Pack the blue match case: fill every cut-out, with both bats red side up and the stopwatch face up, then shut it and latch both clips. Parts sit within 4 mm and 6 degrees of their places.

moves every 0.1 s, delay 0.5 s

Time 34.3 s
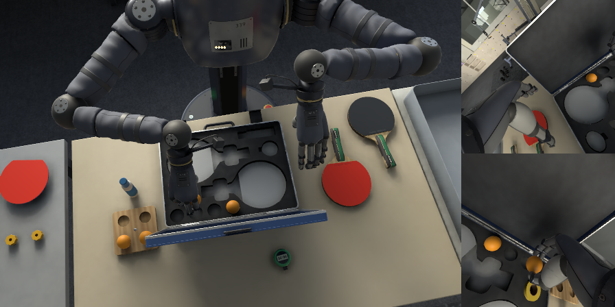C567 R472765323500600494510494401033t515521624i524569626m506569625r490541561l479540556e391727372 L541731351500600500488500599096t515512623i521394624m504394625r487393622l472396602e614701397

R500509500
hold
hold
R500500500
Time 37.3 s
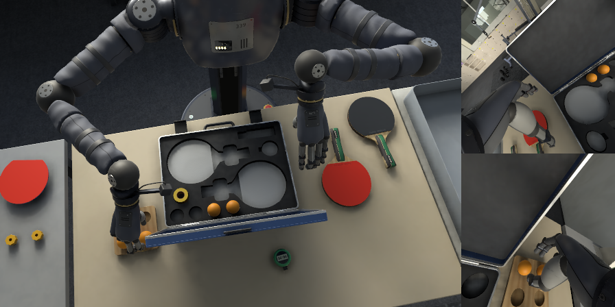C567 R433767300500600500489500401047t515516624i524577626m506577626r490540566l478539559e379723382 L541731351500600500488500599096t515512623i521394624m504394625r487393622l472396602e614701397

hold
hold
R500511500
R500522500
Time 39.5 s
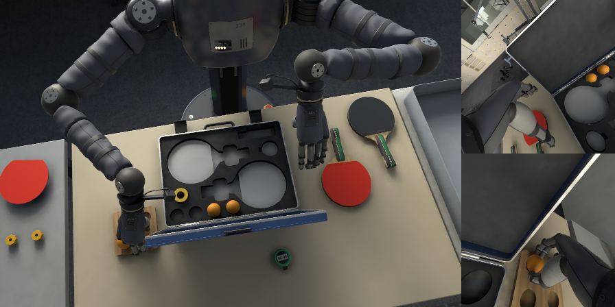C567 R433780300500600500489500401035t515522625i524572626m506572626r490540566l478539559e379728383 L541731351500600500488500599096t515512623i521394624m504394625r487393622l472396602e614702397

R516470529498497505500t500505499i499497499l500501499
R524479543497496507500e497492502
R530488551497496508500e501495498
R540493546498493506500e509500490
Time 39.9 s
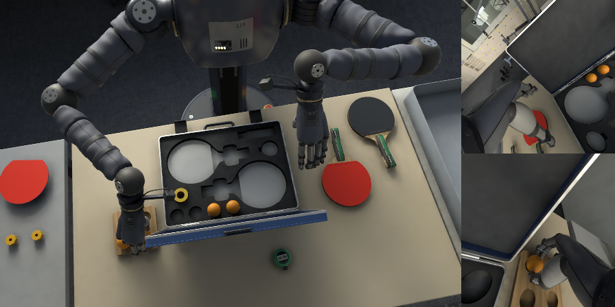C567 R433778300500600500489500401034t515522624i524571625m506571625r490540563l479539557e379727383 L540731351500600500488500599096t515512623i521394624m504394625r487393622l472396602e614702397

R549495531498490502500e518504482
R552497506499488496500
R548502486501487491500
R534513483502490492500
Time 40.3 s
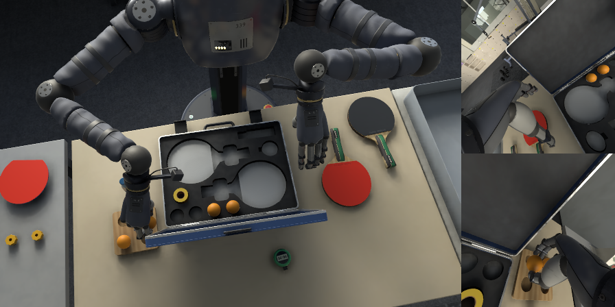C567 R439766311494600497492496400033t515523624i524571625m506571626r490540561l479540555e377723384 L540731351500600500488500599096t515512623i521394624m504394625r487393622l472396602e614701397

R519522489501494495500
R508525495
R502521498
R500516500
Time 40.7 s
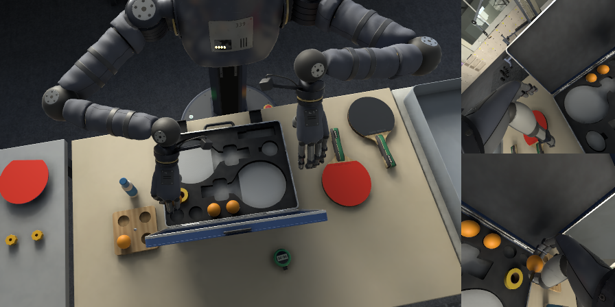C567 R458764324492599492506492400033t515523624i523571625m506571626r490540561l479540555e384724378 L541731351500600500488500599096t515512623i521394624m504394625r487393622l472396602e614701397

R499512500
R499507501
hold
hold
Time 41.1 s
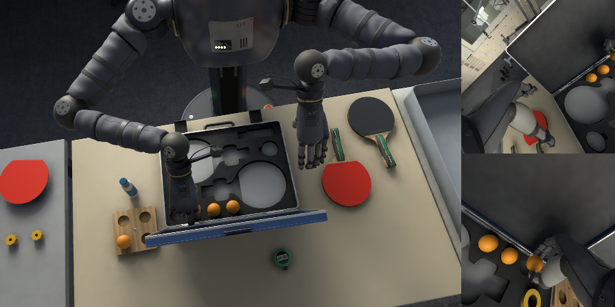C567 R469771318500600493515493401033t515523624i523571625m506571626r490540561l479540555e389729375 L540731351500600500488500599096t515512623i521394624m504394625r487393622l472396602e614701398

hold
R500499500t500502500i500499500
R500496500t500499500i500499500m500499500
R499485501500500499500t500498500i500502500m500502500e497491499
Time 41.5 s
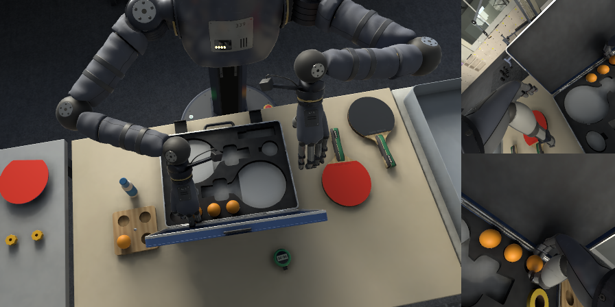C567 R469777318500600493515493401033t515523624i523571625m506570626r490540561l479540555e389732376 L541731351500600500488500599096t515512623i521394624m504394625r487393622l472396602e614701398

R495474503t500497500i500503500m500503500e494485500
R481471504502502498500t500497500i500505500m500505500
R464475503504504497500t500496500i500504500m500506500r500500501l500500501
R446484501506505496500i500503500r500500502l500500502
R435493500507505495500r500500503l500499503
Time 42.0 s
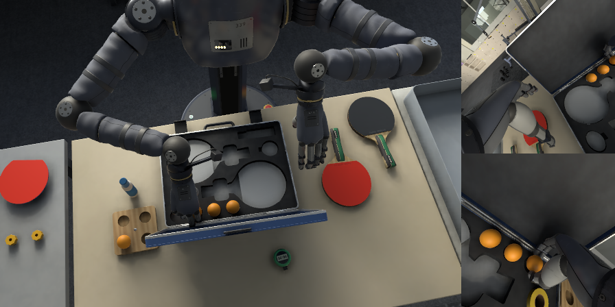C567 R469776319500600493515493401034t515522625i524571625m506570626r490540561l479540555e389732376 L541731351500600500488500599096t515512623i521394624m504394625r487393622l472396602e614701398

R431499499508506494500
R433499495507506495500r500500502
R442497479504502499500r500500502l500500501
R454496463499497503500l500500501e499493500
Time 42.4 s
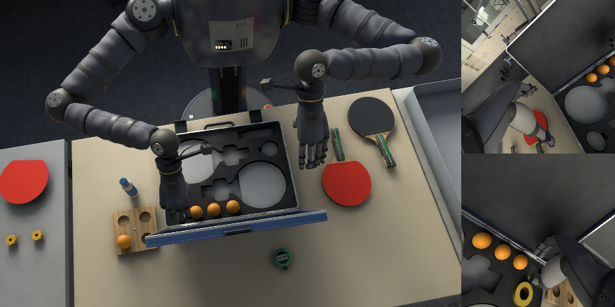C567 R461765320503600496512495401042t515519624i524575625m506575626r490540561l479540555e382725380 L541731351500600500488500599096t515512623i521394624m504394625r487393622l472396602e614701398

R471498452496493506500
R484501451494491508500
R494510466495493507500
R498517483497497504500
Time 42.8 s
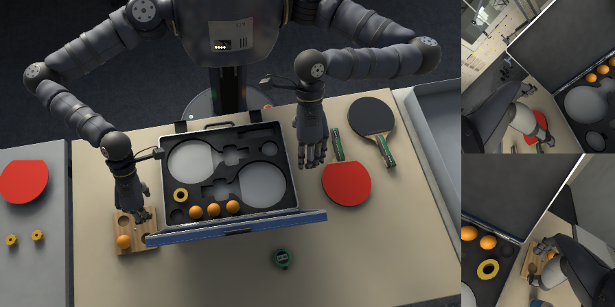C567 R433763320511599506504505400046t515517624i524577625m506578626r490540564l479539558e367720397 L540731351500600500488500599096t515512623i521394624m504394625r487393622l472396602e614701398

R500514495498499502500
hold
hold
hold
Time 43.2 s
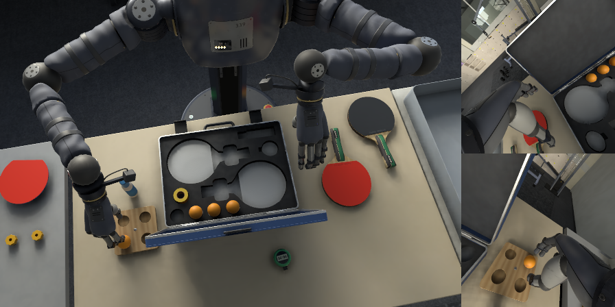C567 R418763301504600503512502401046t515517624i524577625m506578626r490540566l478539559e370719392 L540731351500600500488500599096t515512623i521394624m504394625r487393622l472396602e614701398

hold
hold
hold
R500511500
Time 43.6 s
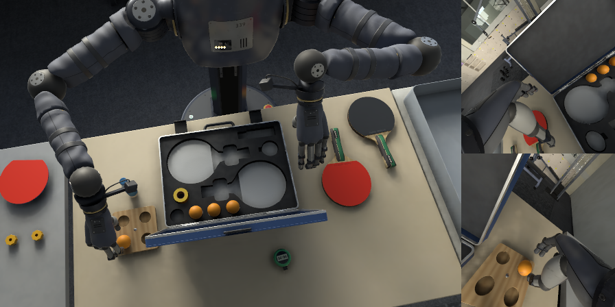C567 R417768297500600500515500401046t515517624i524577625m506578626r490540566l478539559e372721390 L540731351500600500488500599096t515512623i521394624m504394625r487393622l472396602e614701397

R500522500
R500524500
R500519501
R500516501
R500514501
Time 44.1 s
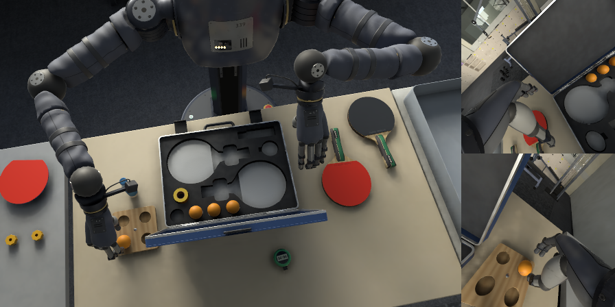C567 R417768297500600500515500401046t515517624i524577625m506578626r490540566l478539559e372721390 L540731351500600500488500599096t515512623i521394624m504394625r487393622l472396602e614701397

R501508500
R500503500
hold
hold
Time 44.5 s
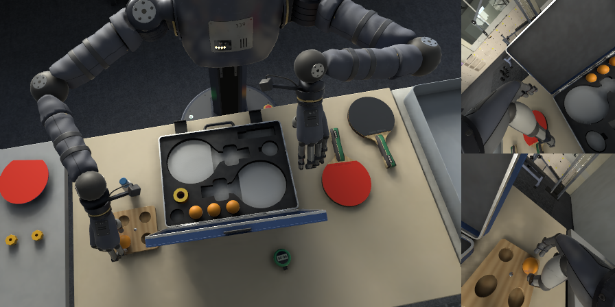C567 R417776297500600500515500401046t515517624i524577625m506578626r490540566l478539559e372724390 L540731351500600500488500599096t515512623i521394624m504394625r487393622l472396602e614701398

hold
hold
Rt500505500i500492500m500491499
Ri500490500m500489499
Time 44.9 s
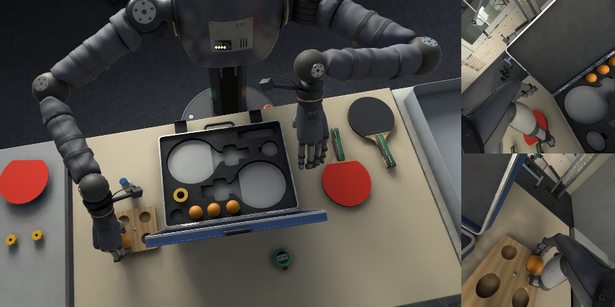C567 R417780297500600500515500401046t515517624i524577625m506578626r490540566l478539559e373725390 L541731351500600500488500599096t515512623i521394624m504394625r487393622l472396602e614701398

Rt500505500i500495500m500494500
Rt500500499
Rt500505499i500499499m500500499r500500499l500500499
Rm500499499r500500497l501500498
R501492501i500498500l501500497
R501478501t501504500m500498500r500500497
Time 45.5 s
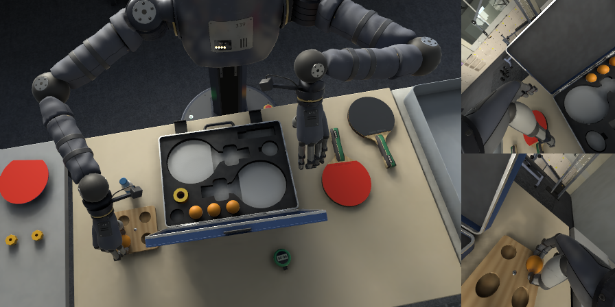C567 R417780297500600500515500401036t515519625i524570626m506570625r490540566l478539559e373725390 L541731351500600500488500599096t515512623i521394624m504394625r487393622l472396602e614701398

R503468509499500498500l500501498
R507465523498499496500i499497500r499501498
R513467538497499494500
R519474551497499493500t500505499i500496499m500497499
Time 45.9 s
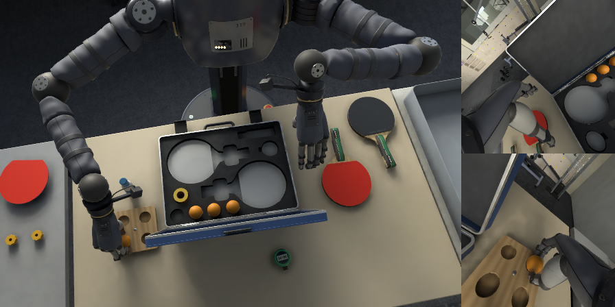C567 R417780297500600500515500401035t515520624i524570625m506570625r491540564l479539558e373725390 L540731351500600500488500599096t515512623i521394624m504394625r487393622l472396602e614701398

R532484549497500494500
R548493534498500498500e501497497
R560501513499500502500e518509468
R563507494500500506500e533518449
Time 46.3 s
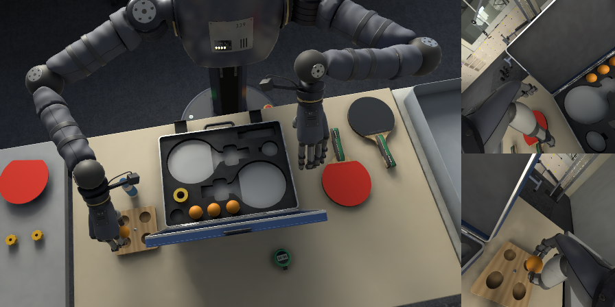C567 R420767303504600497515497401034t515521624i524570626m506570625r490541561l479540555e369722394 L541731351500600500488500599096t515512623i521394624m504394625r487393622l472396602e614701398

R552515488501500506500
R533522491501500505500
R515526496
R505525499
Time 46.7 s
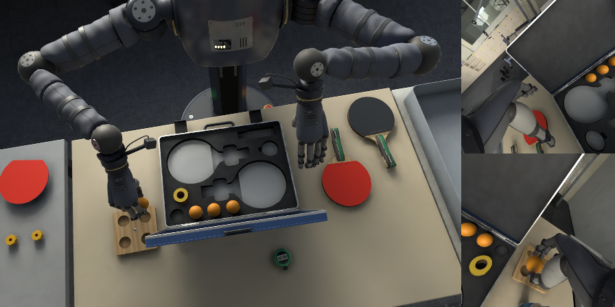C567 R436761320509599493515491402033t515521624i524569625m506569625r490541561l479540555e365718402 L540731351500600500488500599096t515512623i521394624m504394625r487393622l472396602e614701397

R500521500499500500500
R500515500
R500509500
hold
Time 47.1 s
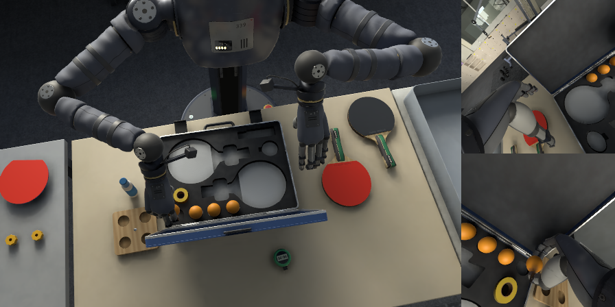C567 R455768317501600494516494401033t515521624i524569625m507569625r490541561l479540555e378725384 L541731351500600500488500599096t515512623i521394624m504394625r487393622l472396602e614701397

hold
hold
Rt500502500i500499500m500499500
R500496501t500499500i500500501m500499500
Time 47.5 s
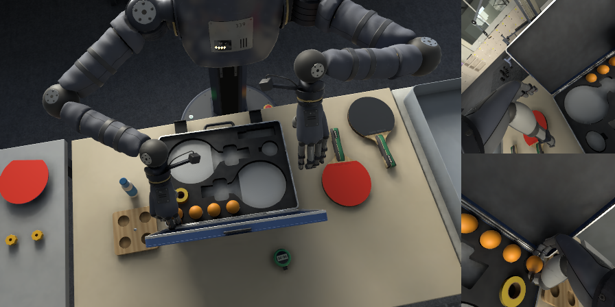C567 R455776316501600493516493401033t515521624i524569625m507569625r490541561l479540555e379729384 L540731351500600500488500599096t515512623i521394624m504394625r487393622l472396602e614701397

R499484502500501500500t500498500i500502500m500502500
R496472504500502500500t500497500i500503500m500503500
R483464506501506500500t500497500i500504499m500505500
R468463507502511500500t500496500i500506500m500506500r500500501l500500501e485479512
R453465507502517500500t500498500m500505500r500500502l500500502e479477520
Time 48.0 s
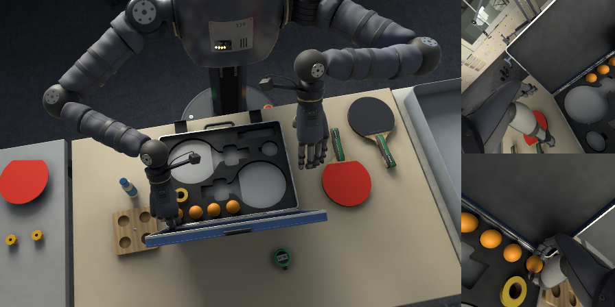C567 R455776316501600493516493401033t515521624i524569625m507569625r490541561l479540555e379730384 L541731351500600500488500599096t515512623i521394624m504394625r487393622l472396602e614701398

R442470508503522500500
R437473509504524499500r500500502l500500502
R439474508503523500500r500500502
R448478507503519500500r500500502
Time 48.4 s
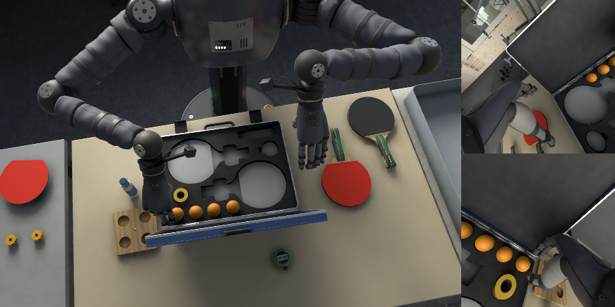C567 R450764318501600494509494401040t515518624i524573625m507573625r490541561l479540555e377726385 L541731351500600500488500599096t515512623i521394624m504394625r487393622l472396602e614701398

R461483505502515500500
R479490502501508500500r500499501l501499501
R493497500r500499501
hold
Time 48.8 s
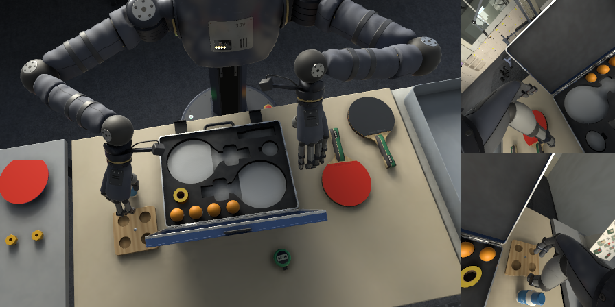C567 R425751322501600498477498403046t515516624i524577626m507577625r490541564l478540558e368717395 L540731351500600500488500599096t515512623i521394624m504394625r487393622l472396602e614701398

hold
hold
B499500494
B497500482
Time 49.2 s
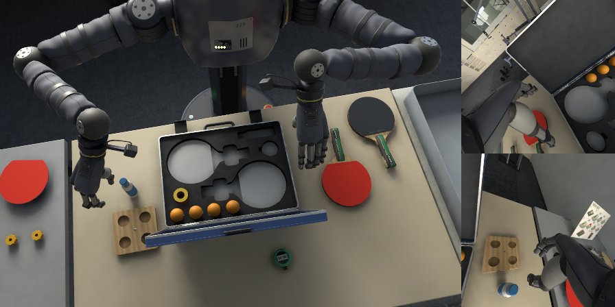C567 R412745324501600500461500408046t515516624i524577626m507577625r490540565l478540559e364714403 L540731351500600500488500599096t515512623i521394624m504394625r487393622l472396602e614701398

B495500468
R498500502500501500500 L498499501 B494500457
B492500447
R499500501 B491501438
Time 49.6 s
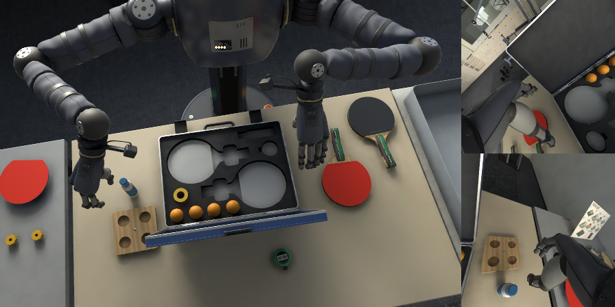C567 R411745324501600500461500408046t515516624i524577626m507577625r490540566l479539559e364713403 L540731351500600500488500599096t515512623i521394624m504394625r487393622l472396602e614701398

L499500500 B489501430
R499499501 B489501426
B488501424
B488501423
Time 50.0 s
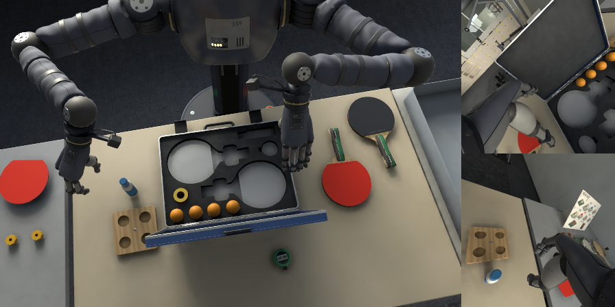C567 R398746335500600500451500413046t515516624i524577626m507577625r490540566l479539559e359714415 L529731349500600500498500600096t515512623i521394624m504394625r487393622l472396602e608701390

B488501424
B489501427
B490501433
B491501441
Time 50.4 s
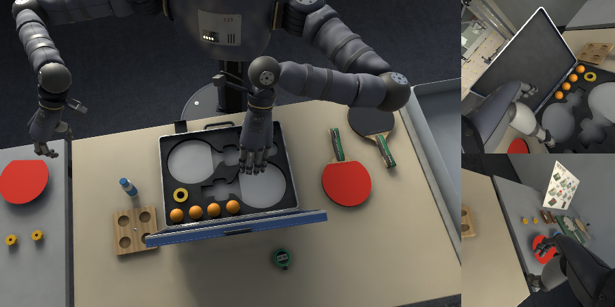C567 R373745362500600500434500425046t515516624i524577626m507577625r490540566l479539559e353713447 L504731348500600500519500598096t515512623i521394624m504394625r487393622l472396602e591701372

B492501451
R501500499 L502500499 B494500462
B496500473
R501500498 B498500485
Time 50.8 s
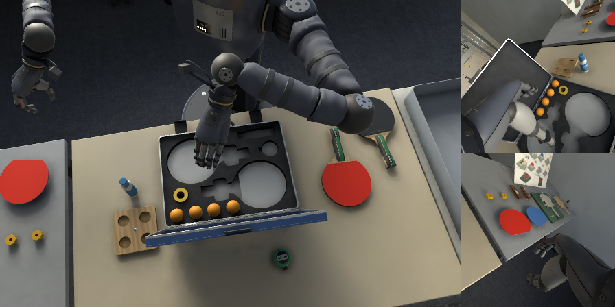C567 R354745397500600500419500442046t515516624i524577626m507577625r490540566l479539559e353713484 L479731354500600500541500591096t515512623i521394624m504394625r487393622l472396602e568701357

R501500497 L501500499
R501500498
hold
hold
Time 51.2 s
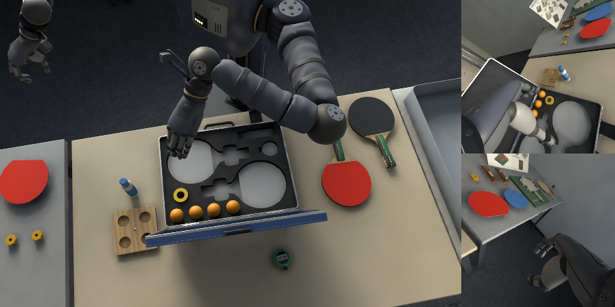C567 R346745419500600499412500453046t515516624i524577626m507577625r490540566l479539559e358713509 L464731360500600500553500585096t515512623i521394624m504394625r487393622l472396602e551701350

hold
hold
Lr500502500
Li501500500m501500500r500520501l501508504
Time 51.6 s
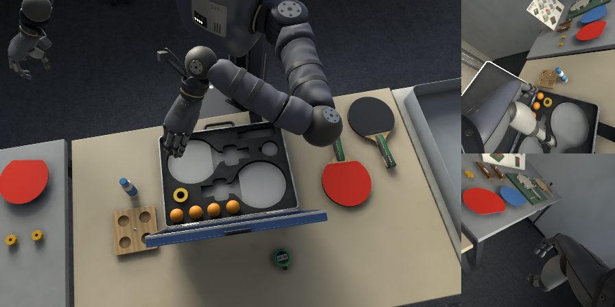C567 R346746421500600500411500455046t515516624i524577626m507577625r490540566l479539559e359714512 L463731360500600500554500584096t515512623i521394624m504394625r487393622l472396602e549701349

Li502500500r501552487l503537506
Li502500500m502500500r502562457l507561486
Lr502542447l506554460
Lr502514461l505527456
Lr501502487l501504473
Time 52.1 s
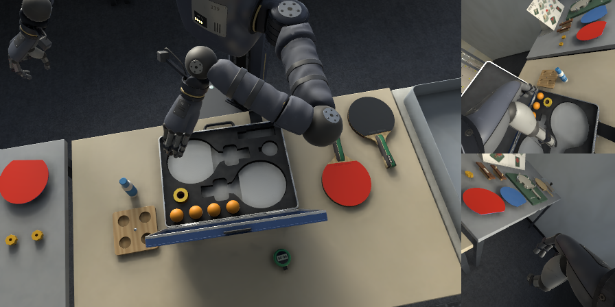C567 R346746421500600500411500455046t515516624i524577626m507577625r490540566l479539559e359714512 L463731360500600500554500584096t515512623i521394624m504394625r487394622l472396602e549701349

Lr500500498l500500491
L502500499t500496501i501507501m500504500r500500497l500499495
L514501496503503500500t500488501i501515501m500512500l500500496
L528503492506507499500i500514501m500512500
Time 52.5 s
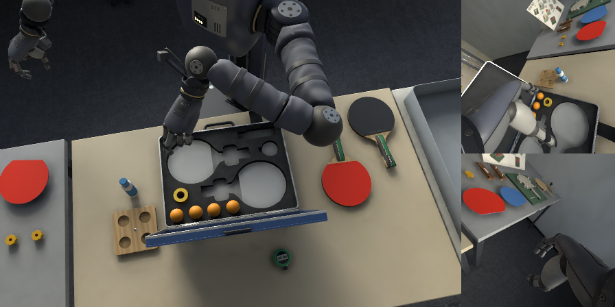C567 R346746421500600500411500455046t515516624i524577626m507577625r490540566l479539559e359714512 L463731360500600500554500584096t515512623i523394624m506394625r489459583l478457590e549701349

L545504486510511498500t500487500i500511500m500512500
L556505482513514498500t500490500i500504500m500511500
L561506481514515498500t500494500i500504500m500505500
L562506481514515498500t500496500m500504500
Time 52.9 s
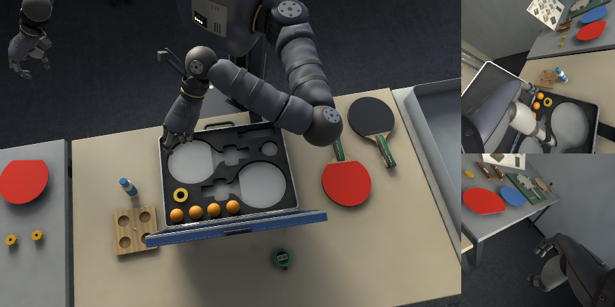C567 R346746421500600500411500455046t515516624i524577626m507577625r490540566l479539559e359714512 L463731360500600500554500584096t515511623i523396625m506395625r490460569l479461562e549701349

L562506481514516498500t500493500i500503500r500500499
L562507481513516498500t500498500i500501500m500502500
L563509482512517498500t500494500i500503500m500503500
L563511483510517498500t500502500i500500499m500501500
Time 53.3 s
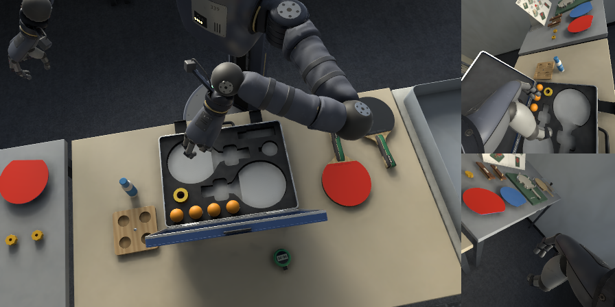C567 R346746421500600500411500455046t515516624i524577626m507577625r490540566l479539559e359714512 L480732355503599513566488574070t515496624i524412626m506410625r490460566l479461560e572706357

L562514486507517499500i500499500
L561517489504518500500i500499500
L560521491500519501500
L560524494497519502500
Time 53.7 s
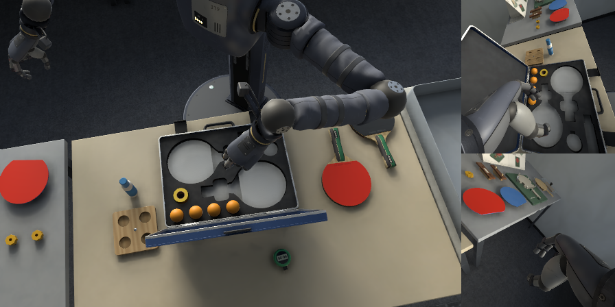C567 R346745421500600500411500455046t515516624i524577626m507577625r490540566l479539559e359714512 L507735348511594532580473554060t515489624i524415626m506414625r490460566l479461560e592708372

L559528497494519503500e517496528
L558531498491518505500e516498529
L557532497489518506500
L555533492488516505500
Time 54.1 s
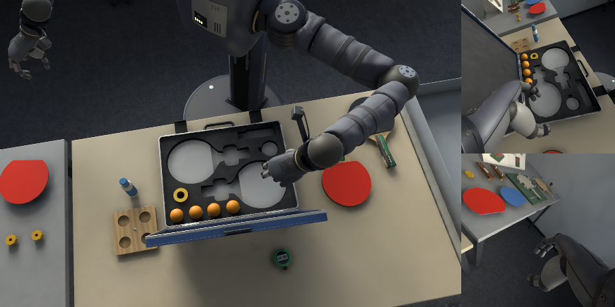C567 R346746421500600500411500455046t515516624i524577626m507577625r490540566l479539559e359714512 L534741342521590538590467529061t515491624i524414625m506415625r490460566l479461559e601707382

L549533480488511504500
L541530466487505503500
L528525452488498501500
L516519442490491499500
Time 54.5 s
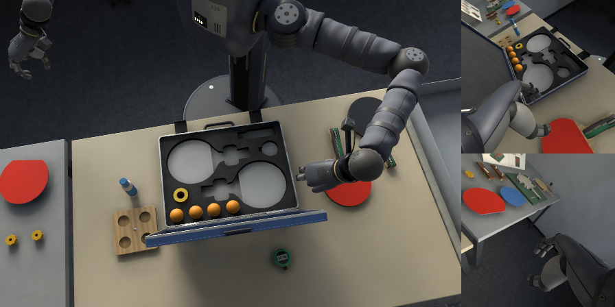C567 R346745421500600500411500455046t515516624i524577626m507577625r490540566l479539559e359714512 L560753339524594525596473506061t515491624i524415625m506415625r490460566l479461559e608705394

L502513437492488498500
L490508436493488499500
L474503441493493501500
L460499451493500503500
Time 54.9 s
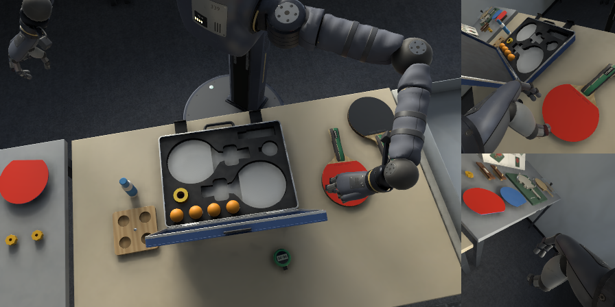C567 R346745422500600500411500455046t515516624i524577626m507577625r490540566l479539559e359714512 L581766330520598504598480494061t515491624i524415625m506415625r490460566l479461559e610705399

L447494467494510506500
L439490483495517507500
L436487495496522508500
L436487501496524509500e482501483
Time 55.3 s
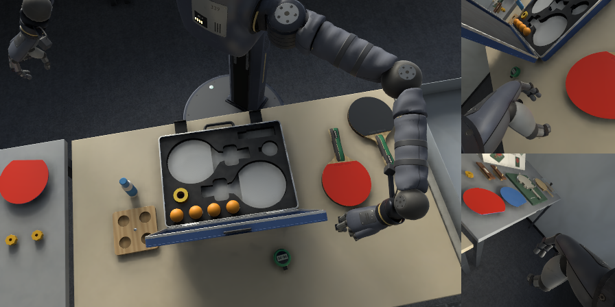C567 R346745421500600500411500455046t515516624i524577626m507577625r490540566l479539559e359714512 L584773305521598496597480512061t515491624i524415625m506415625r490460566l479461559e601709383

L441490503497523508500e481500485
L449495503498520507500e479502483
L465506500499514505500
L482515497500507502500
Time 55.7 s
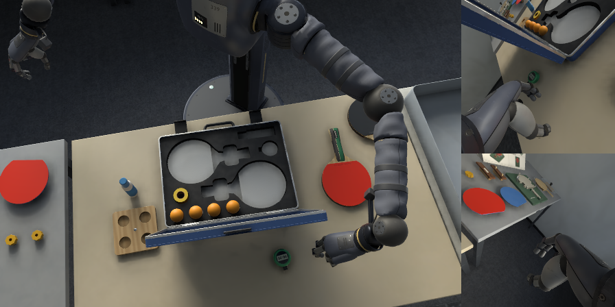C567 R346746421500600500411500455046t515516624i524577626m507577625r490540566l479539559e359714512 L564771289513598487599488502061t515491624i524415625m506415625r490460566l479461559e590712370

L495513498500502501500
hold
hold
hold
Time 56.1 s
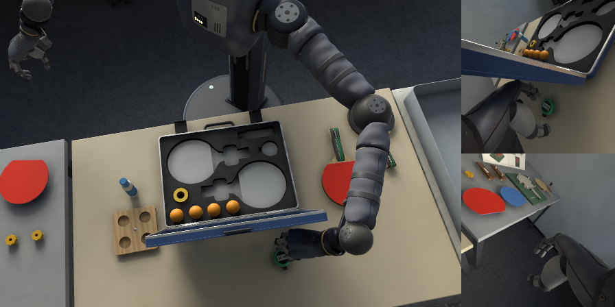C567 R346746421500600500411500455046t515516624i524577626m507577625r490540566l479539559e359714512 L538767290496598481595498469061t515491624i524415625m506415625r490460566l479461559e582713363

L499500500
hold
hold
hold
